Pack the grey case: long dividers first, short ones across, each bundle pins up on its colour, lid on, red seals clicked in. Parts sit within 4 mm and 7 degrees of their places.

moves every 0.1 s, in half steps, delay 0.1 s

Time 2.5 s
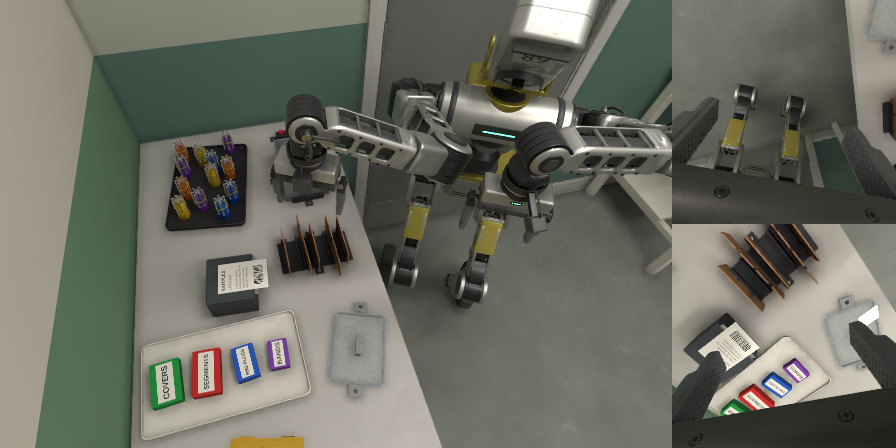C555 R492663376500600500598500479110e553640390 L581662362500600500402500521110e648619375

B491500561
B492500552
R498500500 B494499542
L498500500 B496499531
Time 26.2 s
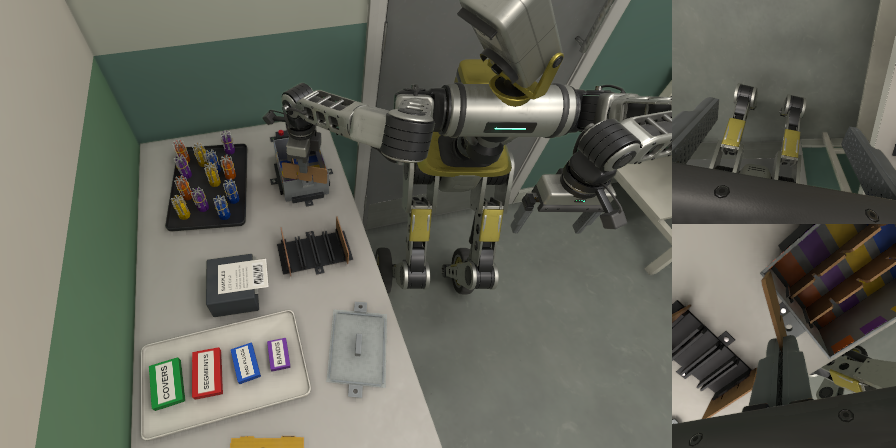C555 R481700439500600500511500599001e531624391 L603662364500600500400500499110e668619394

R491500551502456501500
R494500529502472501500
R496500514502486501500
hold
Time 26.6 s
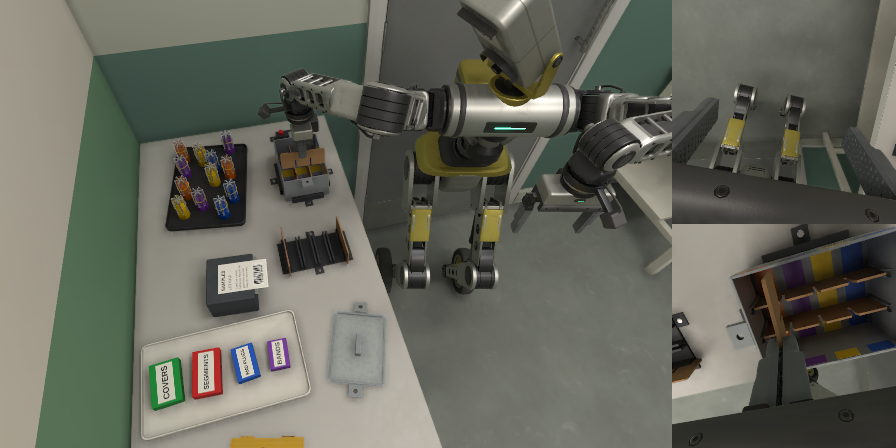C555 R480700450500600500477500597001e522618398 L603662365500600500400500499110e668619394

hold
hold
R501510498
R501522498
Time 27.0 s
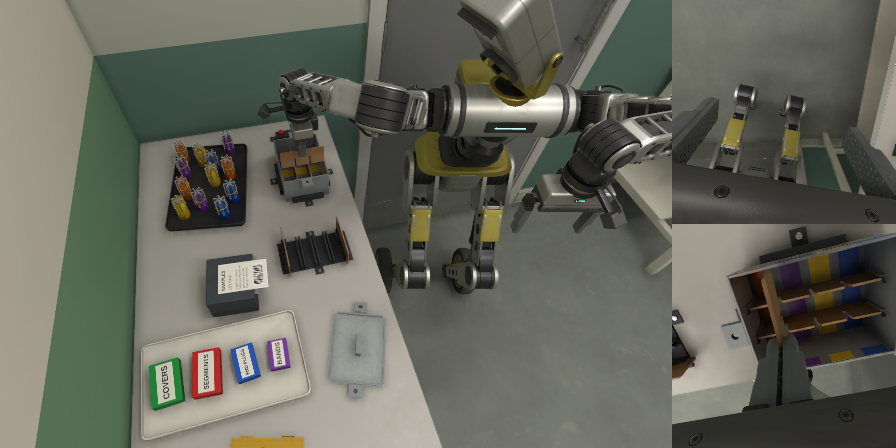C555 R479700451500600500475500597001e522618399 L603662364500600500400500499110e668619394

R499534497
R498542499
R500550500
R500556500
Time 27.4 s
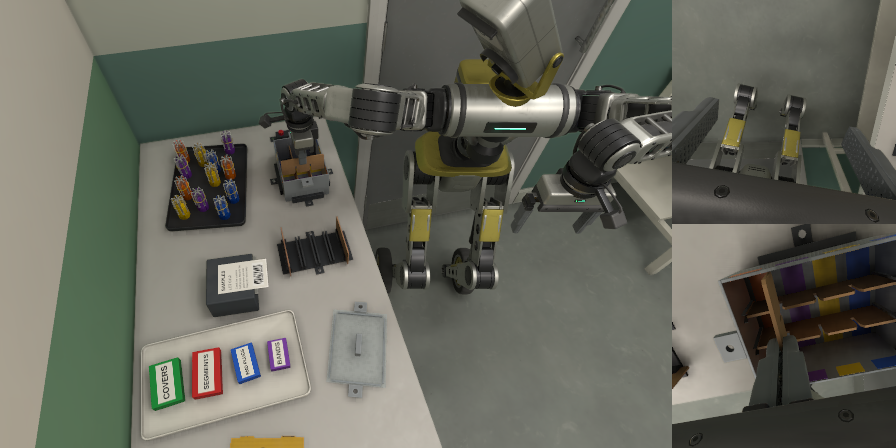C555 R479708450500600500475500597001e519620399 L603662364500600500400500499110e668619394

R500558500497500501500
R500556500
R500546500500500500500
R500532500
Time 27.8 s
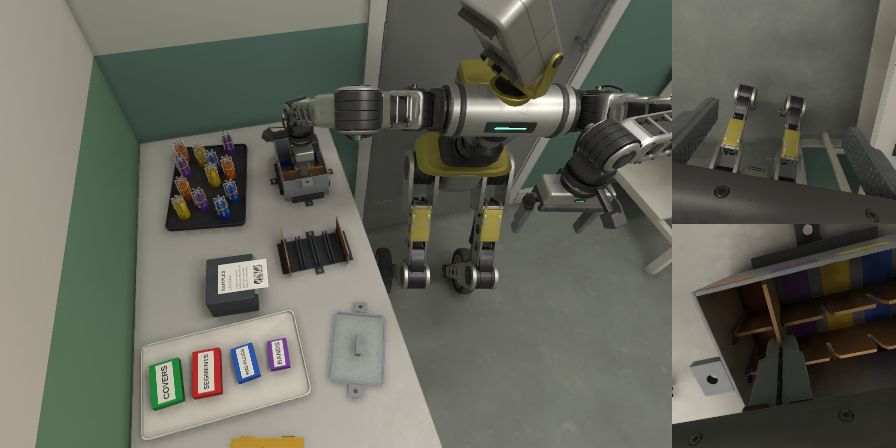C555 R479720450500600499475501597001e512622401 L603662365500600500400500499110e668619394

R500516500
hold
hold
R500500500
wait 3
R500500500500500500523
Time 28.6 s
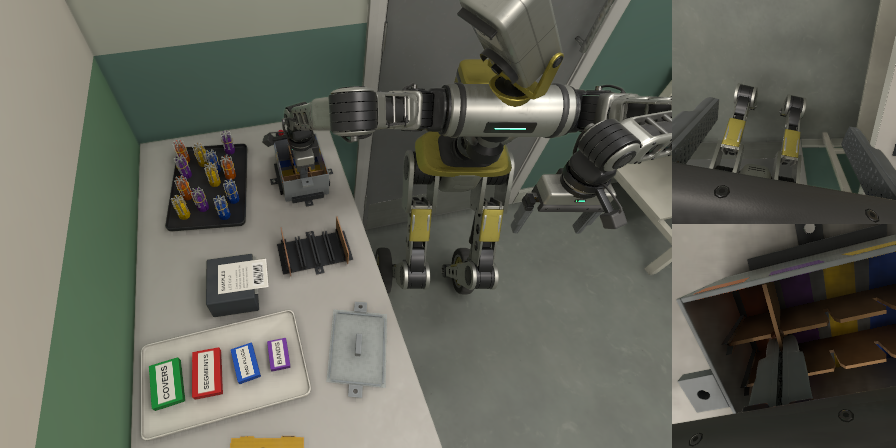C555 R479723450500600500475500597001e510624402 L603662364500600500400500499110e668619394

hold
hold
hold
R500494500
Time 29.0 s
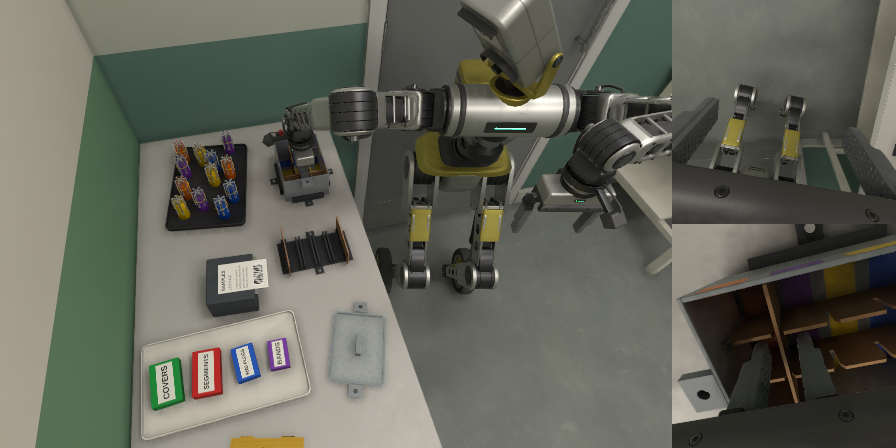C555 R479723450500600500475500597024e510624402 L603662364500600500400500499110e668619394

R500482500
R501464498
R503446495
R510440483500496500500
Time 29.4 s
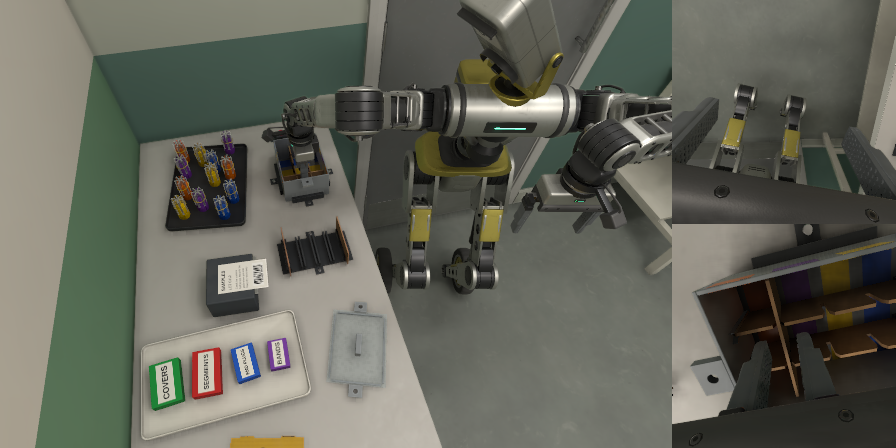C555 R480717450500600500475500597024e512622401 L603662365500600500400500499110e668619394

R525452454500484500500
R536470431500464500500
R543488419500442500500
R543498419500428500500
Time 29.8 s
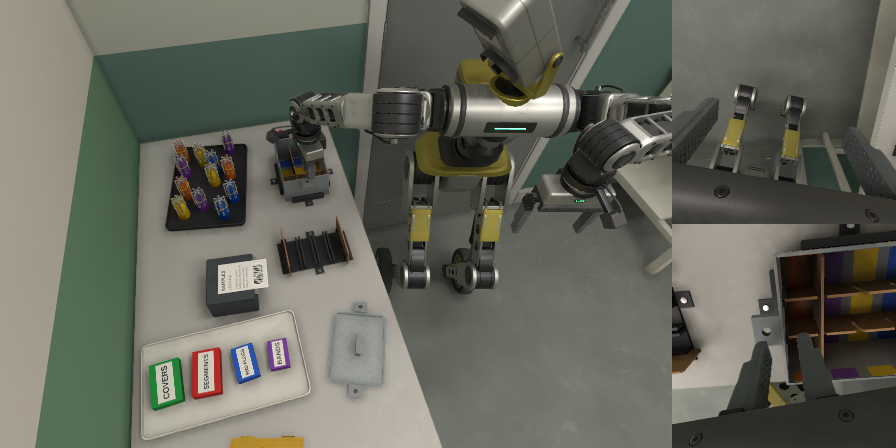C555 R486708439500600500456500590024e528619396 L603662364500600500400500499110e668619394

R543500419500422500500
R543500419500420500500
R546500418499422497500
R544500417499422497500
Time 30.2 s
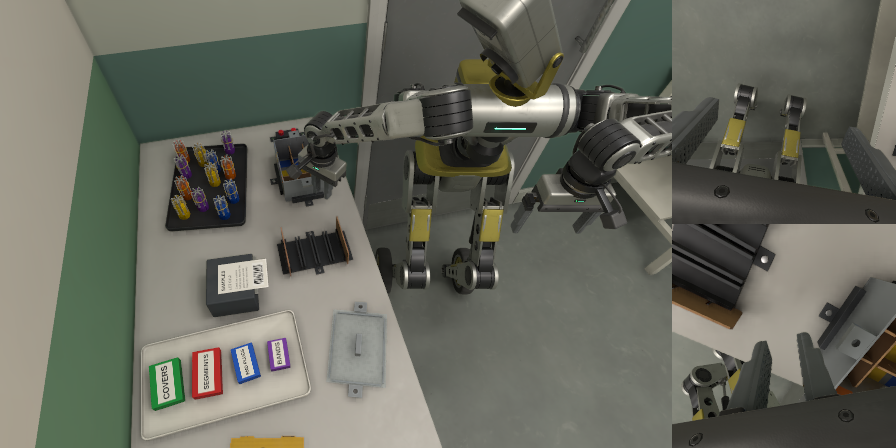C555 R495708421500600500413499550024e549617394 L603662364500600500400500499110e668619394

R543502419498422499500
R539504425500428500500
R533508436500440500500
R526512452498454499500
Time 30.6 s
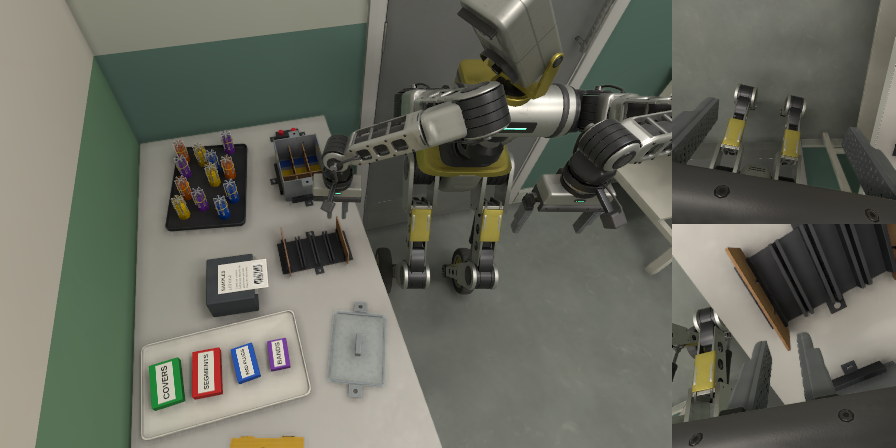C555 R504709404500600501400500496024e565617396 L603662365500600500400500499110e668619394

R514512471498470499500
R507510488498482499500
R503506495
hold
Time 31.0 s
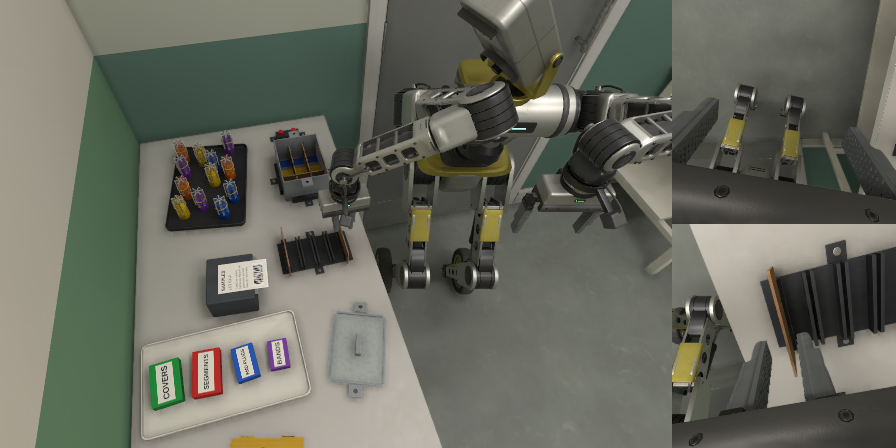C555 R507711399500600500403500475024e568618396 L603662364500600500400500499110e668619394

hold
R499514502
R499528502
R499538502e480508486
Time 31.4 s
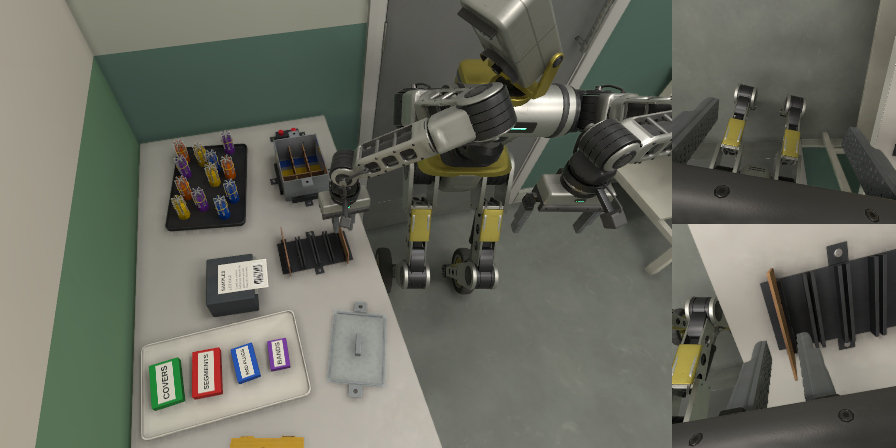C555 R507713398500600500403500475024e567618396 L603662365500600500400500499110e668619394

R500544500e479510485
R500538500e483510485
R500526500
R500512500
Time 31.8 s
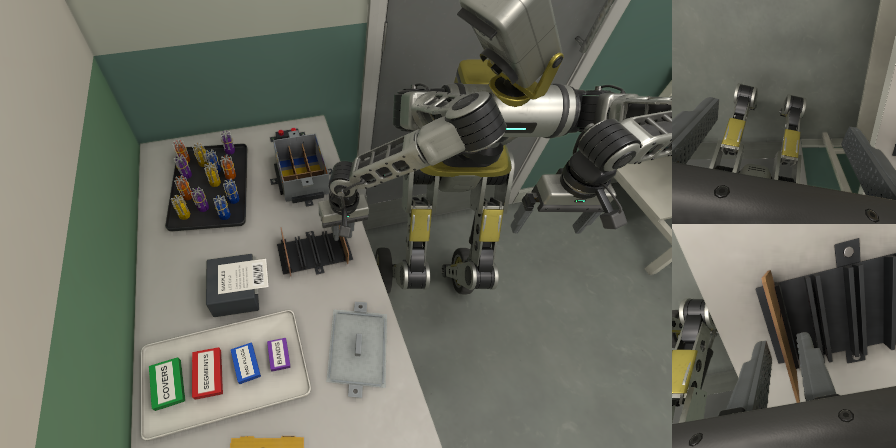C555 R507722399500600500403500476024e563620393 L603662364500600500400500499110e668619394

hold
R500500500
hold
R500500500499500502476
hold
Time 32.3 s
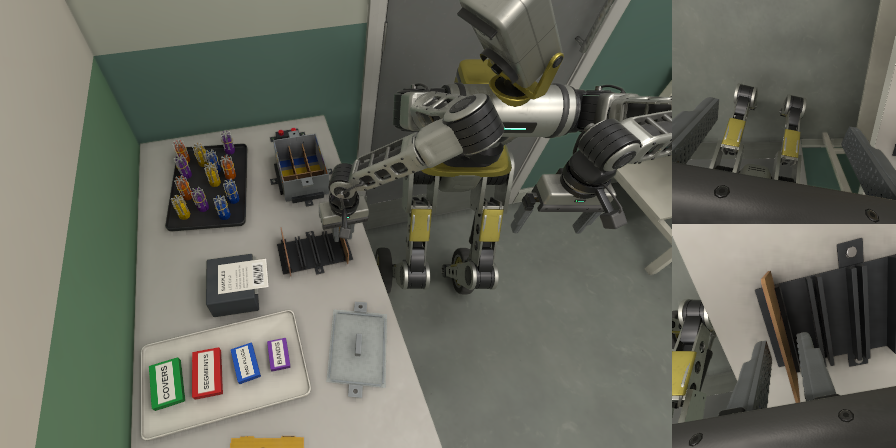C555 R507723399500600500403500476023e562621392 L603662364500600500400500499110e668619394

hold
hold
R500496500
R500482500
R500464500
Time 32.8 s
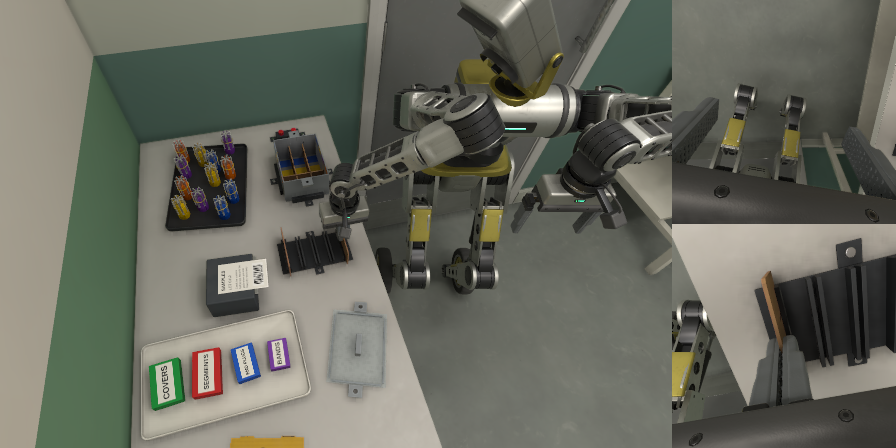C555 R507722399500600499403499475001e562621392 L603662364500600500400500499110e668619394

R500438500
R498418503e530460541
R492422518503506499500e510452546
R481438540503516499500
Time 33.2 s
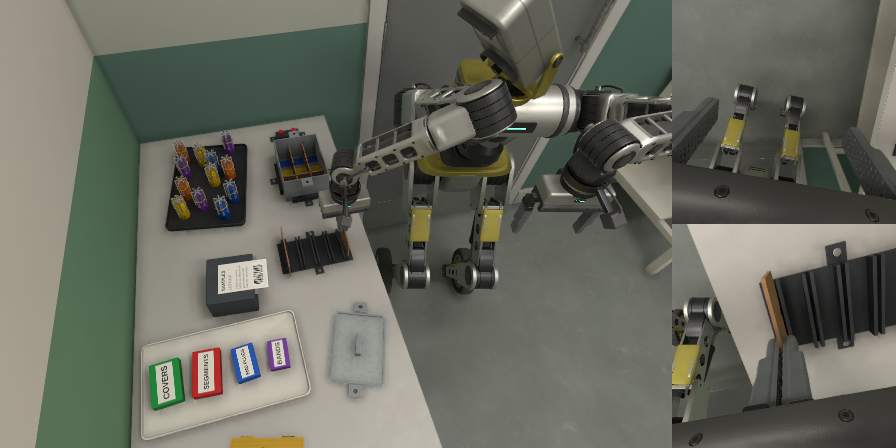C555 R507710399499600499403499475001e568615398 L603662364500600500400500499110e668619394

R464462569500540500500
R453480596500564500500
R449494607500578500500
R448500609500582500500
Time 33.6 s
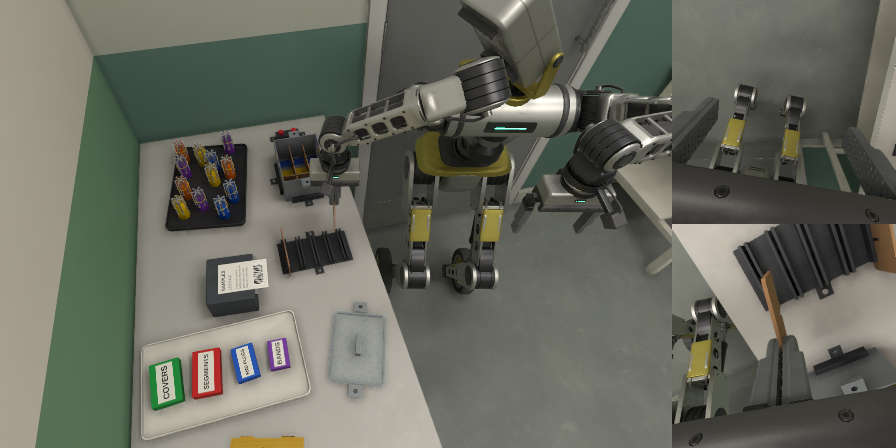C555 R500700413500600500400500504001e562609402 L603662364500600500400500499110e668619394

R446502608502584501500
R446502608502584501500
R447502606502582501500
R448500604502580501500
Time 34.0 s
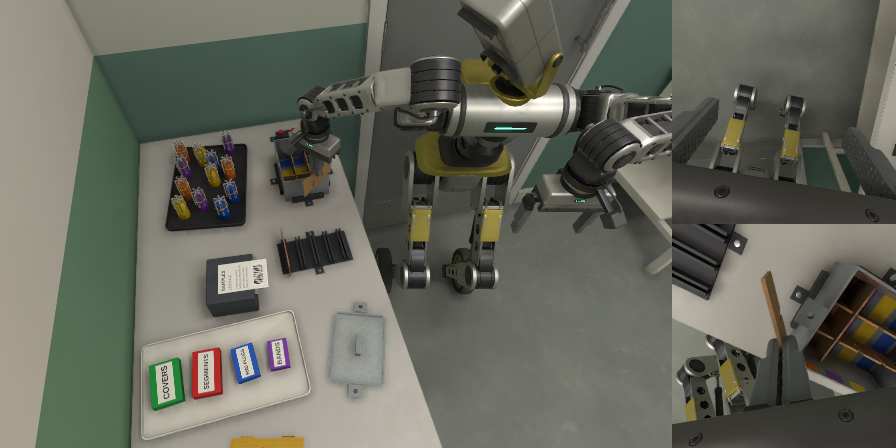C555 R489700436500600500422500562001e541608402 L603662364500600500400500499110e668619394

R454500594503570499500
R462502577503558499500
R474502552502540501500
R485500530502524501500
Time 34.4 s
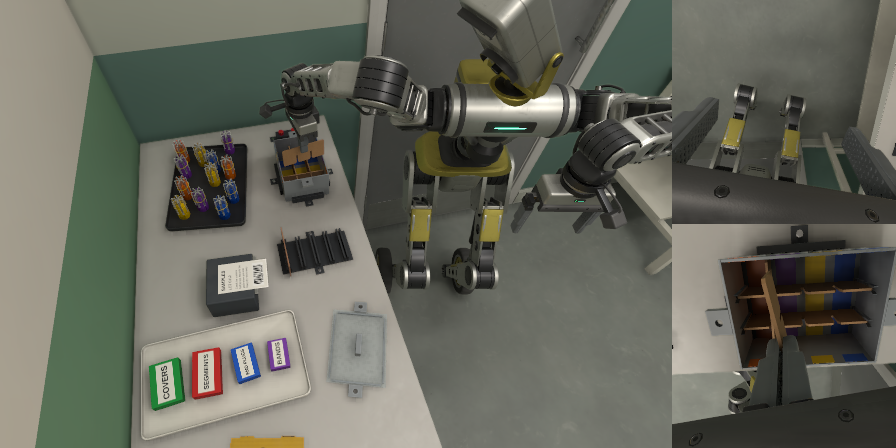C555 R479700457501600500464500593001e519612406 L603662365500600500400500499110e668619394

R492498514502512501500
R497500505
hold
hold
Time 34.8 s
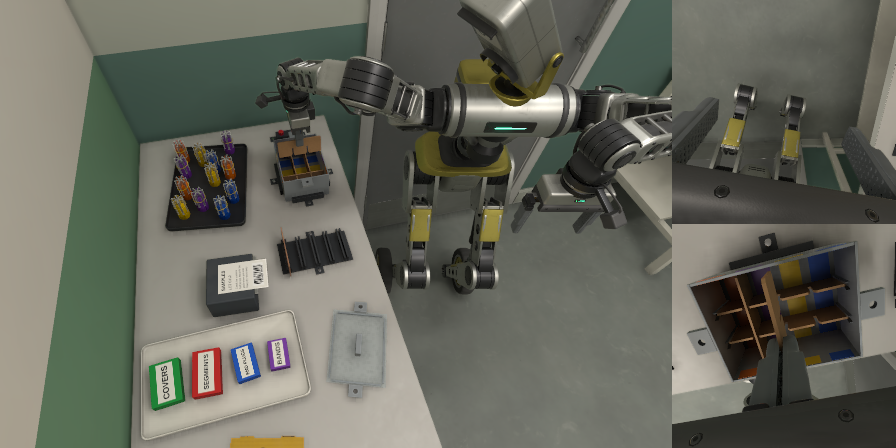C555 R477700461500600501475499597001e515613408 L603662364500600500400500499110e668619394

R501510498
R499524497499500502500
R498536499
R500542500
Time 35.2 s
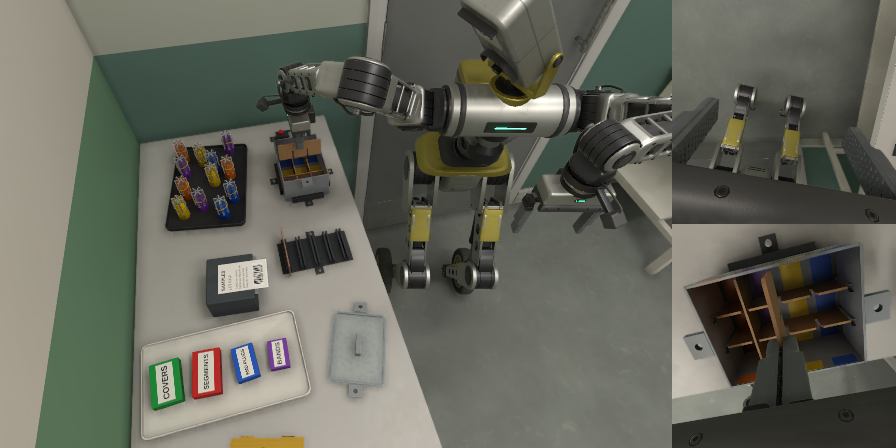C555 R477703460500600500475499597001e514613408 L603662364500600500400500499110e668619394

R500550500
R500556500
R500558500
R500556500
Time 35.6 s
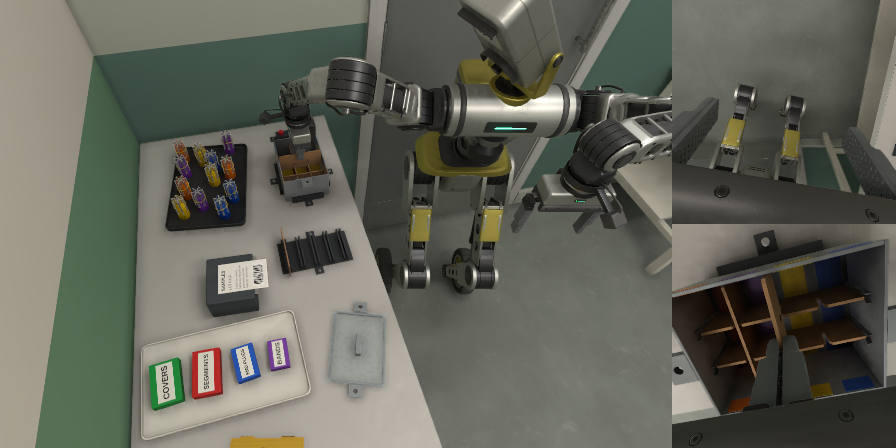C555 R477714460500600500475500597001e508615411 L603662364500600500400500499110e668619394

R500546500
R500532500
R500516500
hold
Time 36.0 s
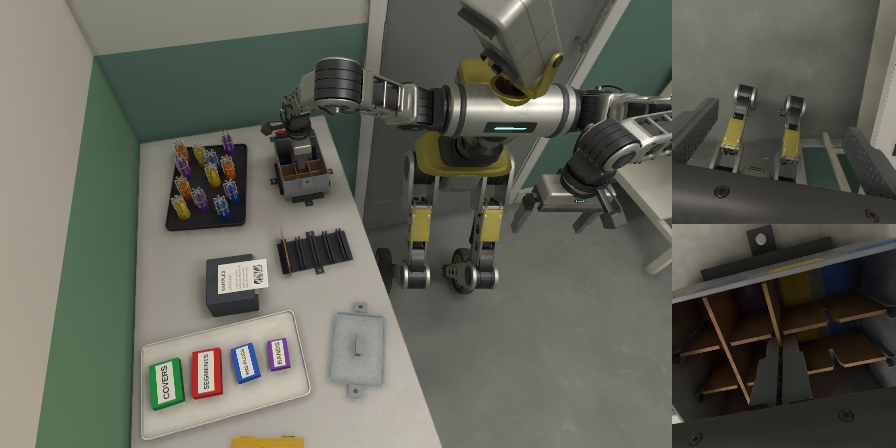C555 R477723461500600500475500597001e502618414 L603662365500600500400500499110e668619394

hold
R500502500500500500523
hold
R500502500
hold
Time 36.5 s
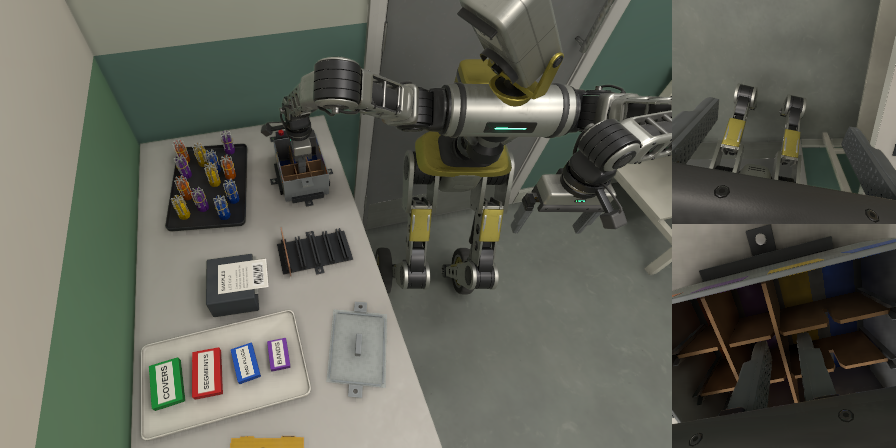C555 R477723461500600500475499597024e502618415 L603662364500600500400500499110e668619394

R500496500
R500484500
R500468500
R500448496
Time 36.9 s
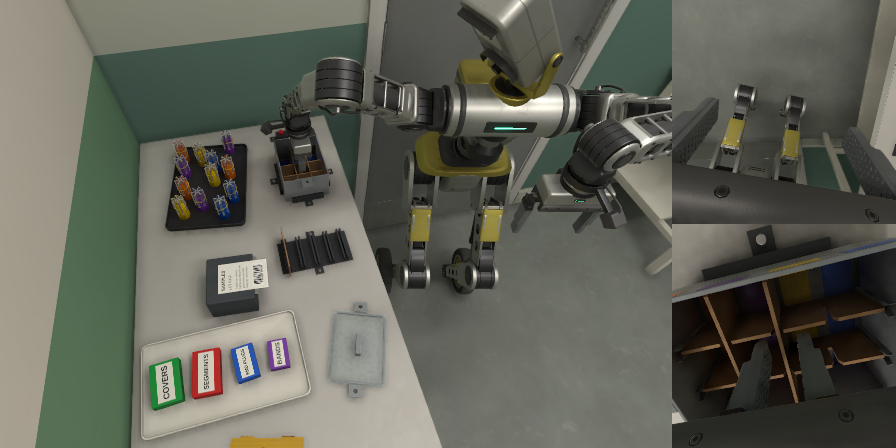C555 R477721460500600500475500597024e503618414 L603662365500600500400500499110e668619394

R499436486
R496446456500510500500
R492466423498524499500
R491484400498548499500
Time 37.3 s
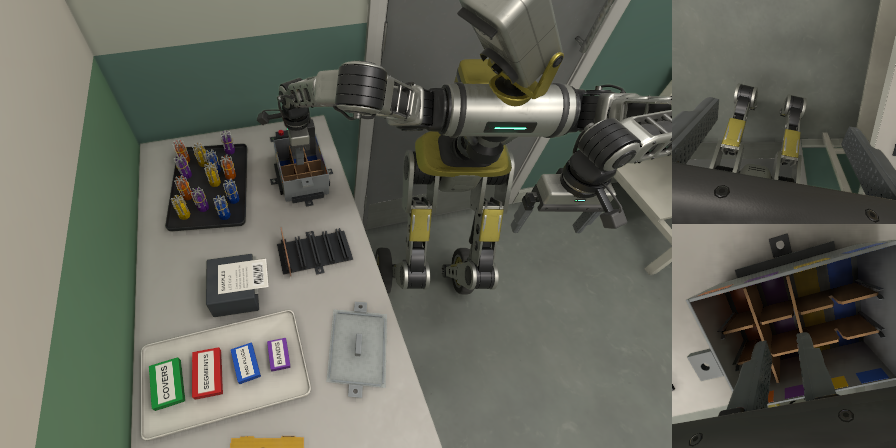C555 R476709454499600500480500598024e513615407 L603662365500600500400500499110e668619394

R491496388500568500500
R492500384500578500500
R490502383498582499500
R489502385498582499500
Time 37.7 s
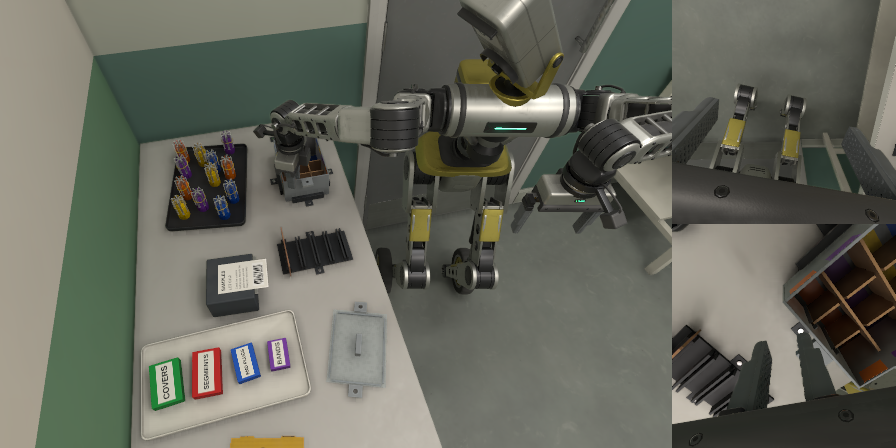C555 R474708429500600501530500595024e528624392 L603662364500600500400500499110e668619394

R489500385497582501500
R491500386497582501500
R490502390498578499500
R491506404500568500500
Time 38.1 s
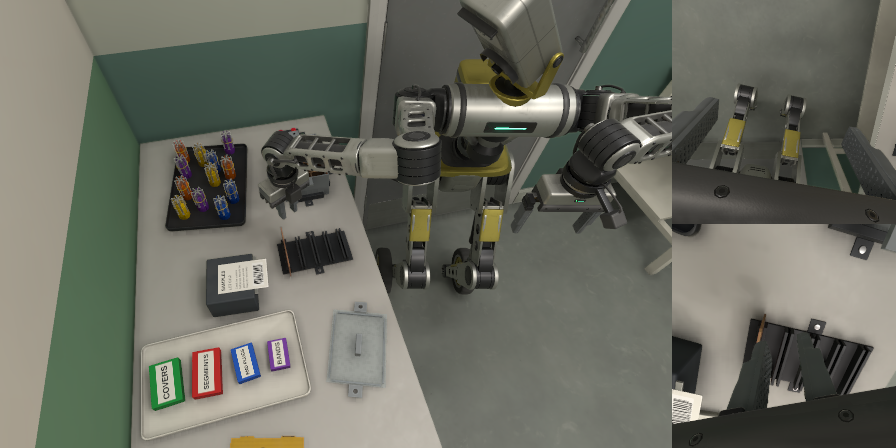C555 R473708404500600500579500561024e539634384 L603662364500600500400500499110e668619394

R492510423499556502500
R496514451497540501500
R498516476498524499500
R498510492500512500500
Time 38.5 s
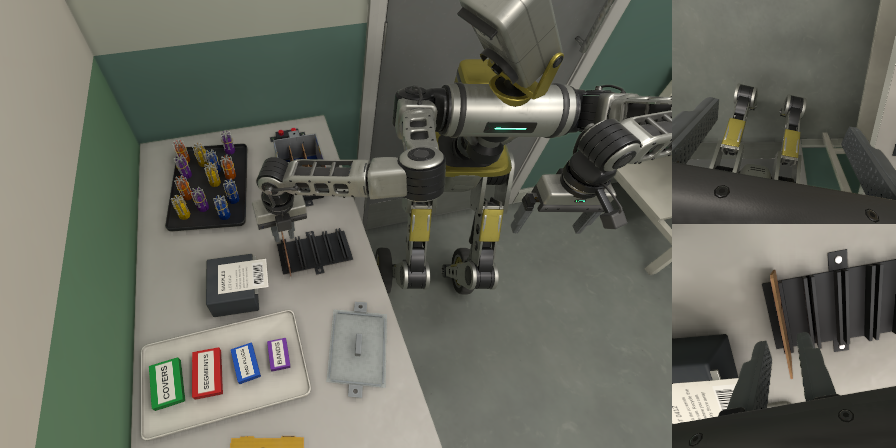C555 R471711390500600500596500529024e542642381 L603662364500600500400500499110e668619394

hold
hold
hold
hold
R498512499e495498501
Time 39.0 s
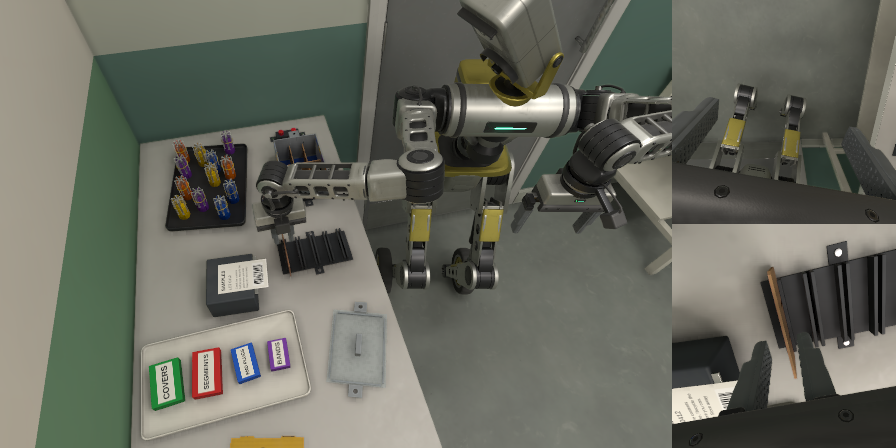C555 R471712389500600500597500525024e542643381 L603662364500600500400500499110e668619394

R498526499
R500538500498500499500
R500544500
R500538500
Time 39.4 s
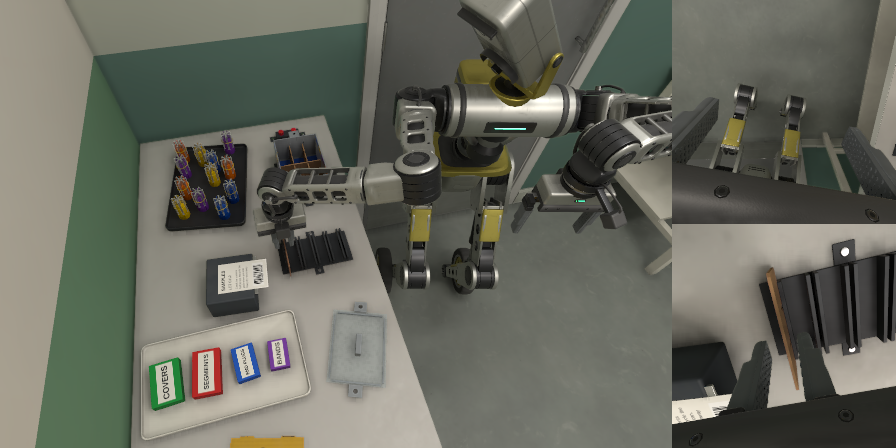C555 R471718389500600499597500525024e540644380 L603662364500600500400500499110e668619394

R500526500
R500512500
hold
R500500500
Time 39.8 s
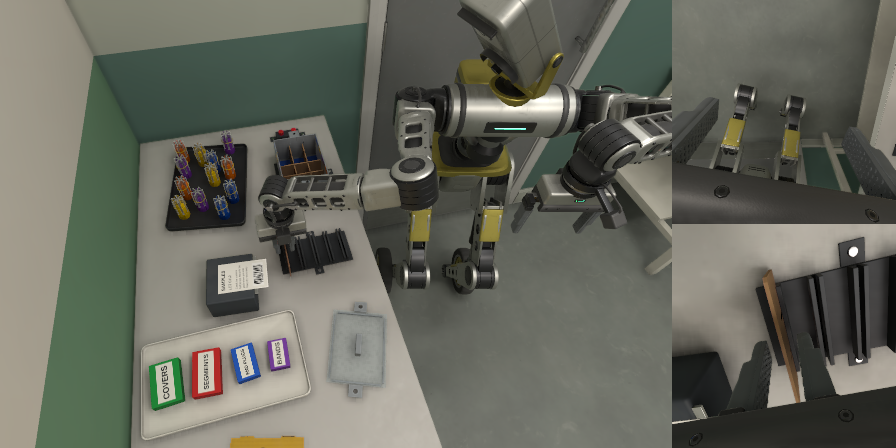C555 R471723389500600499597500525024e539647380 L603662365500600500400500499110e668619394

hold
R500500500500500500476
hold
hold
R500500500
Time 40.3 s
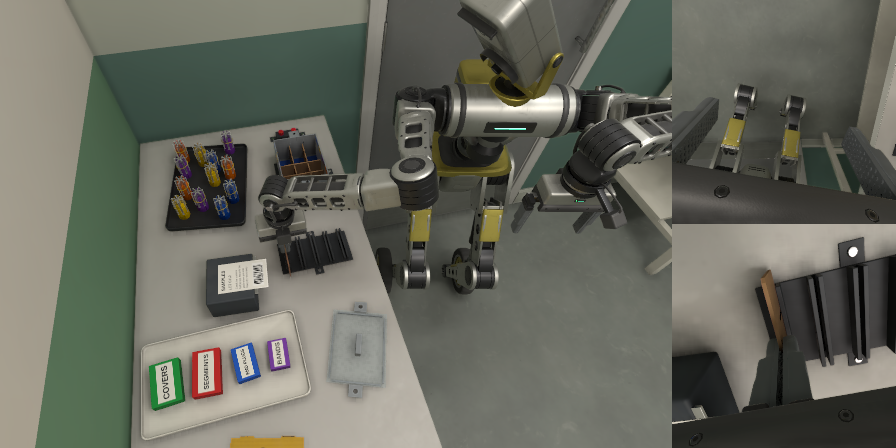C555 R471723389500600499597500525001e539647380 L603662365500600500400500499110e668619394

R500498500
R500484500
R500464500
R500438500
R499420502
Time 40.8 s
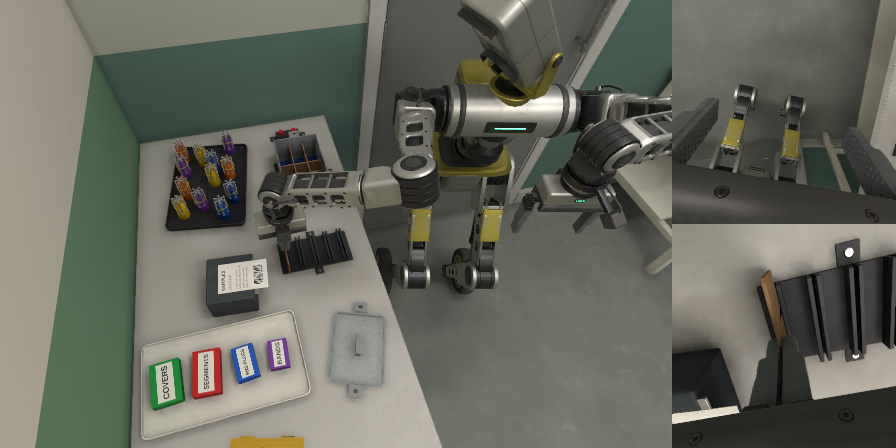C555 R471719389500600499597500525001e540645380 L603662364500600500400500499110e668619394

R501422514500496500500
R502436536500490500500
R504458572500472500500
R505476603500452500500e481454521
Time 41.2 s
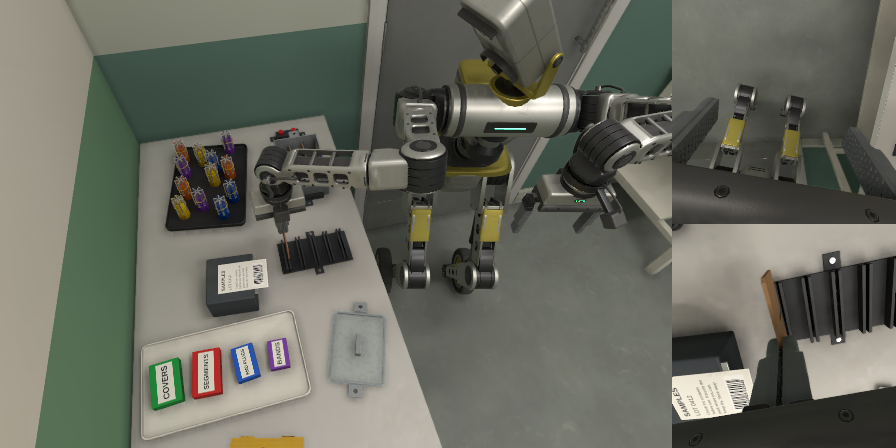C555 R471703393500600499596500529001e542637383 L603662364500600500400500499110e668619394

R505490619502438501500e470450527
R505498621502430501500e460450532
R505502621503428499500e452450539
R505502621503428499500
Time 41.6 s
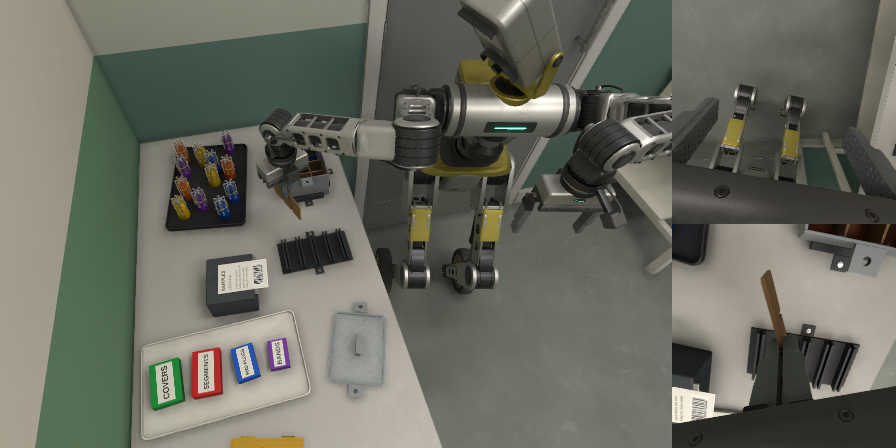C555 R472700417500600499575501566001e536626388 L603662365500600500400500499110e668619394

R505500621500426500500
R505500621500426500500
R505500621502428501500
R504500616502430501500
